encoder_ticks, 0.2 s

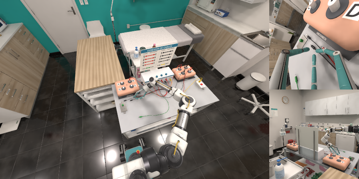R joints 95 53 -97 82 140 -68 97, 622 -170 44, -11 76 -64, 8 -63 -77, 23, tips 0 -26 200, 11 7 199, -12 7 200. Torso joints 263. Base. Camera 146 -28 974, 53 -14 -84, -27 -96 0
3126,2648,944,2979,3644,1273,3155,23,0,-26,200,11,7,199,-12,7,200,263,0,0,2048

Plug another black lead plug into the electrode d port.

3118,2638,941,3003,3635,1305,3170,23,0,-26,200,12,7,200,-12,7,200,263,0,0,2048
